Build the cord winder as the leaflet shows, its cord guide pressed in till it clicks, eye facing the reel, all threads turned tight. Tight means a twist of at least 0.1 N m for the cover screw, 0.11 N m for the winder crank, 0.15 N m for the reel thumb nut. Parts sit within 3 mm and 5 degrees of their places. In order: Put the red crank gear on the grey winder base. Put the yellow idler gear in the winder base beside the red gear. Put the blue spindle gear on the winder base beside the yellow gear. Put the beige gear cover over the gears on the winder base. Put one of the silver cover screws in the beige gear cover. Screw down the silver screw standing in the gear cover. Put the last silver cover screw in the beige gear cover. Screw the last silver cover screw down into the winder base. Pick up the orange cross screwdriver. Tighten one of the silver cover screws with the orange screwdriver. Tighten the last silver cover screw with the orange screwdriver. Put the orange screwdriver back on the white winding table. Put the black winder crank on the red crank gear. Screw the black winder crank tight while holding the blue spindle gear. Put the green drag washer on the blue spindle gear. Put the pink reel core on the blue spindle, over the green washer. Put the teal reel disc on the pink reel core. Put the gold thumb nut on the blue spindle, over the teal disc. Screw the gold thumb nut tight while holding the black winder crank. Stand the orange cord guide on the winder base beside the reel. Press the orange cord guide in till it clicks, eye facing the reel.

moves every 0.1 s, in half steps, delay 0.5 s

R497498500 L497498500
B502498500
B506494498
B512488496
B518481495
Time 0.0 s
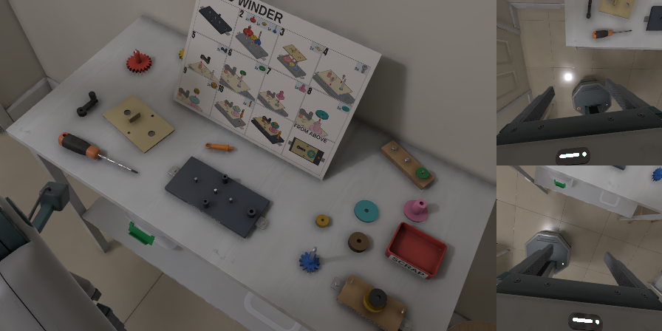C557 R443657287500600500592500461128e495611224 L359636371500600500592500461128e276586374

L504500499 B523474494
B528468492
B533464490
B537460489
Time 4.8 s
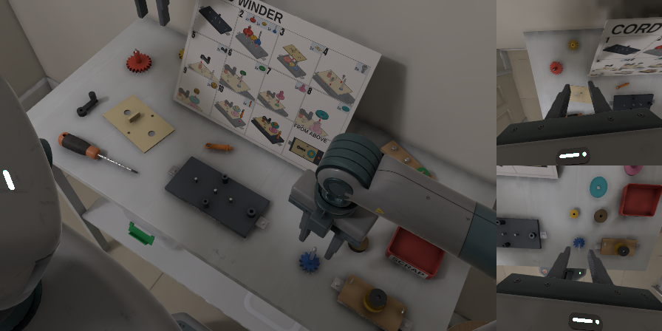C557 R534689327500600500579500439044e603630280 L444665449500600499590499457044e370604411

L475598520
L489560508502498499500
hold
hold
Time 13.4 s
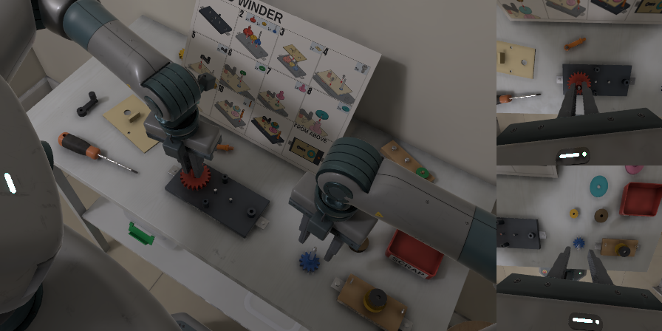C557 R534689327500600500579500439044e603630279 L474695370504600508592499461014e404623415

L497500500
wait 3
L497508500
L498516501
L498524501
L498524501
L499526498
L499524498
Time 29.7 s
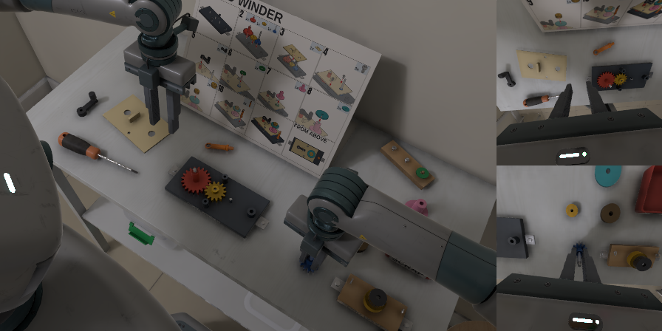C557 R534708327500600500579500439015e602641276 L451688398495599490585499447036e373619411

L472544527
R502500499
L495508503
hold
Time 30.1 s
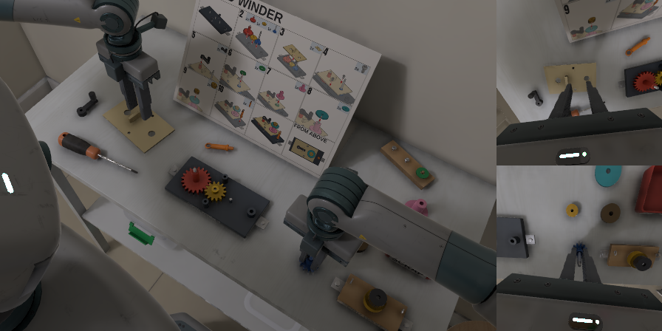C557 R534708327500600500579500439015e602641276 L438699412499600497576499435036e355621404

hold
hold
hold
hold
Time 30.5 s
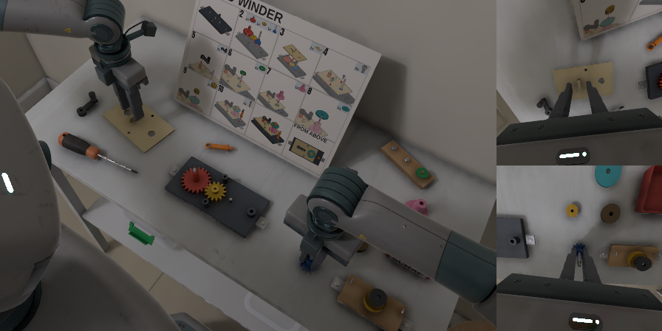C557 R534708327500600500579500439015e602641276 L434704416500600500573500432036e351623402

L502498496
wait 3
R497476500
R489452505500502500500
R463430528500506500500
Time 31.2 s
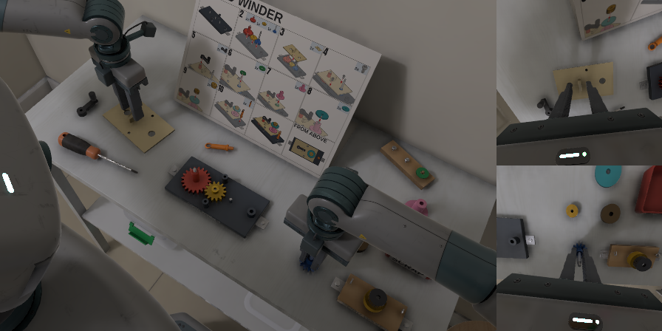C557 R534708327500600500579500439015e602641276 L434704416500600500573500432036e351623402

R434422552499510498500
R405430577500512500500
R385444590500512500500 L500498500
R374462598500514500500
R370476601500514500500
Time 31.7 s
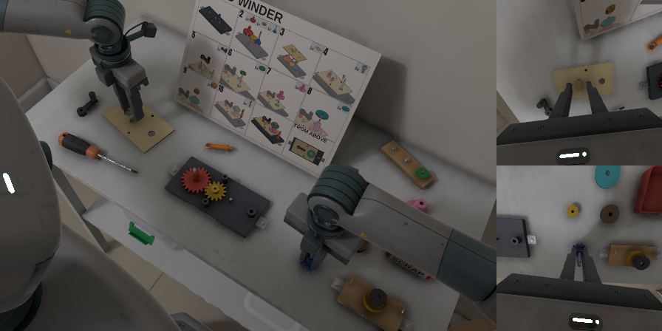C557 R533704327500600500579500438015e601638279 L434704416500600500573500432036e351623402

R374496598502514499500
R381512591503514500500
R409530569
R439540545
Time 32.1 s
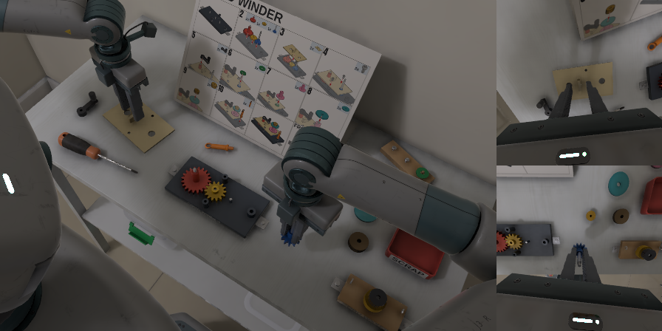C557 R516693341500600499574499433015e590636302 L434705416500600500573500432036e351623402

R469534522
R489522508501502502500
hold
hold
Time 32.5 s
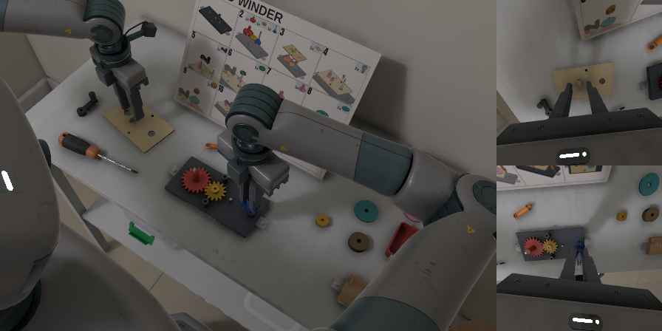C557 R497694356501600499569499427015e573637321 L434704416500600500573500432036e351623402

hold
hold
hold
R499506496
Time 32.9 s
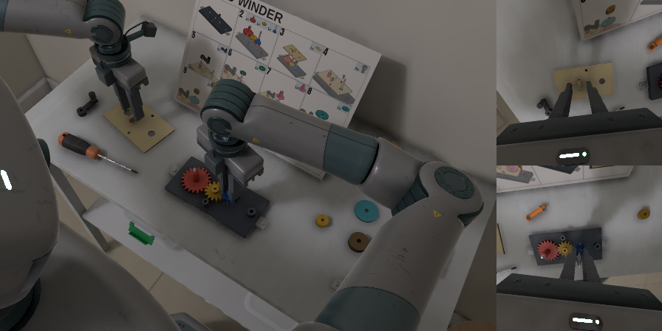C557 R494698359500600500568500427015e570640323 L434704416500600500573500432036e352623402

R499514496502502499500
R499522496
R499526496
R499526496
R500524497
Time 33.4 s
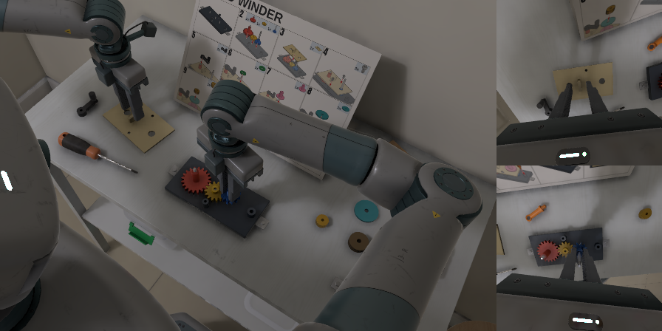C557 R493699359500600499568500426015e569641323 L434704416500600500573500432036e351623402

R502518499
hold
R500502497
hold
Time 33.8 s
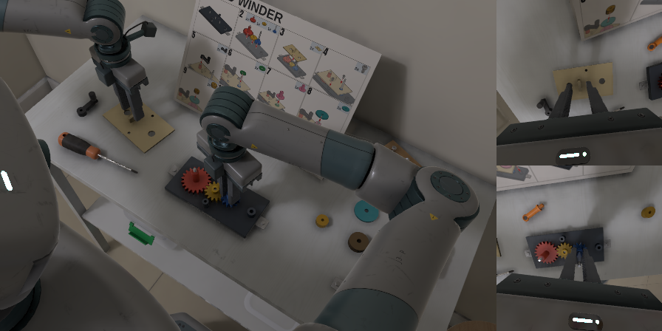C557 R493703359501600500567499426015e569643323 L434704416500600500573500432036e351623402

L500498497
hold
R500500497500500500513 L500500497
L499510496
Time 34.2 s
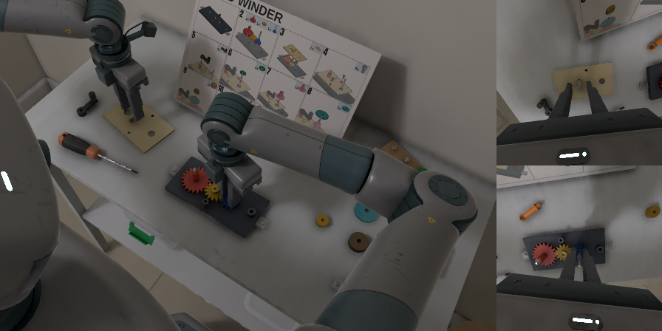C557 R493705359500600500567500426015e569644322 L434704416500600500573500432036e351623402

L501520494
L501524494
R500494497 L499524496e507504503
R500476497 L500516497
R500452497
R499422498
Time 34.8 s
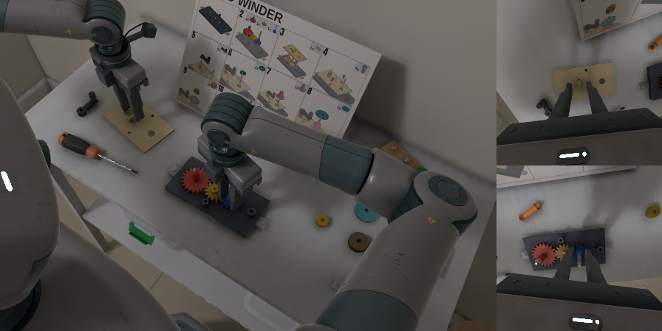C557 R493705359500600500567500426028e569644322 L434706415500600500573500432036e351624402

R503400500e512406524 L500498497500500500464
R521388502502494499500e525388514
R547384504503490498500
R579388501505484494500
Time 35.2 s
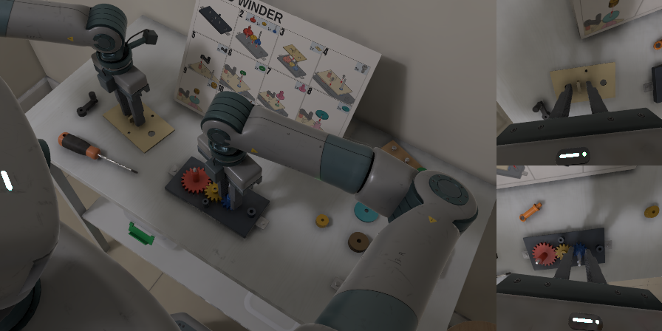C557 R493702359500600500567500426028e569643323 L434709415500600500573500432036e352624402

R607392496507478493500e573398447 L500498497
R626398485509476491500e587390422 Le503504500
R638406474509474491500e595400402 Le503506500
R645422467509474491500
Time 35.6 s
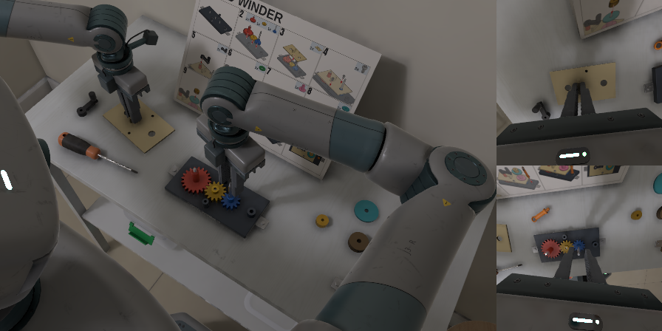C557 R496686359501600501569500427028e572628325 L434709415500600500573500432007e352624402

R652438466509472491500
R657466480510472493500
R660492498510474493500
R656520525510478493500
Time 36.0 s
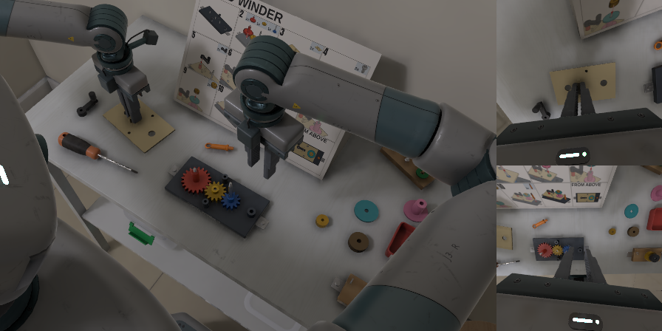C557 R514670358505600506577500436028e585612315 L434709415500600500573500432007e352624402

R650542546508482494500
R638560567507486495500
R628570581507488495500
R618578591504490495500e496538505
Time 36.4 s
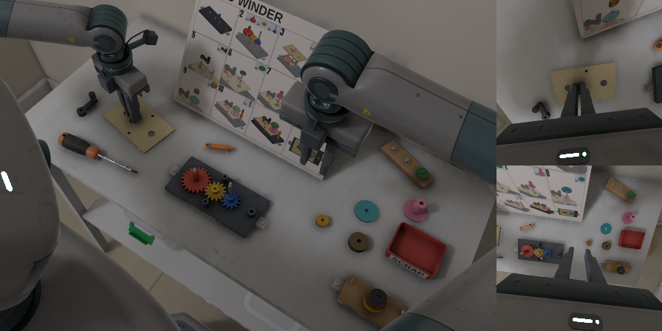C557 R538663355507599512586501449028e599607295 L434709415500600500573500432007e352624402

R608582598505492497500e487538526
R600588604505494497500
R593592605505496497500
R587596603
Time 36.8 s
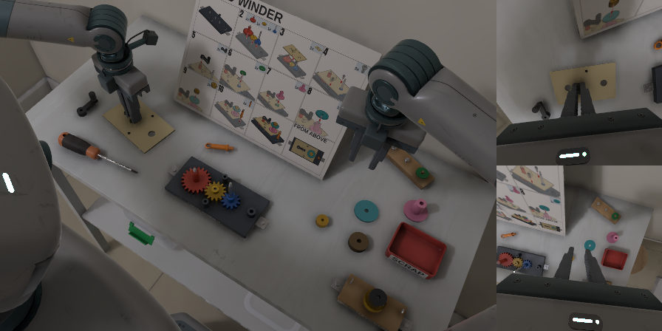C557 R560671365507598516590501456028e604613284 L434709415500600500573500432007e352624402

R578594597503498498500
R560584578503498498500
R542566556
R523542533
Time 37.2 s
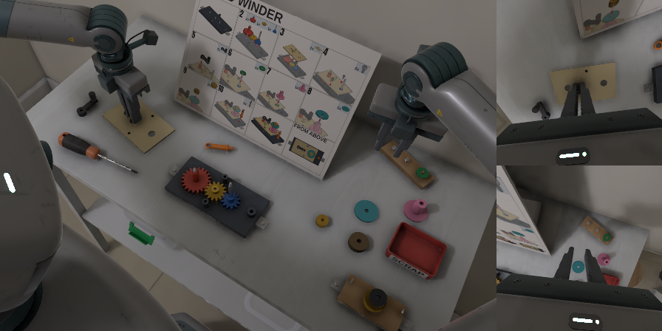C557 R576684381507598518592501460028e601619289 L434709415500600500573500432007e352625402

hold
hold
R498502501
hold
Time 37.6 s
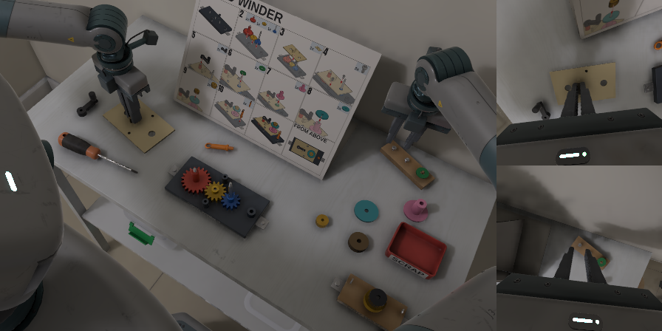C557 R588699395507598518592500461028e596625297 L434709415500600500573500432007e352625402

hold
hold
hold
L502476496
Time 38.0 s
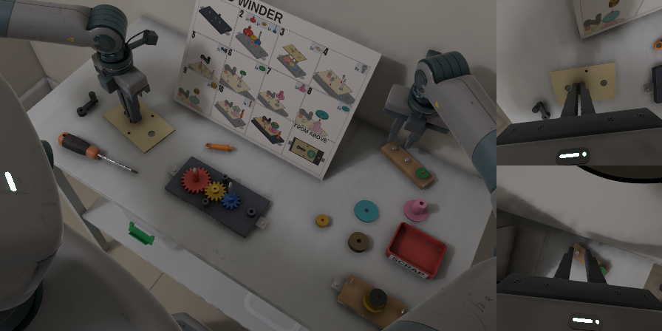C557 R589701396508598519592500461028e595627299 L434709415500600500573500432007e352625402

L504454492
L519422479500498500500
L537400459500494500500
L560396436500492500500e552470529
L577400419500490500500e575472538
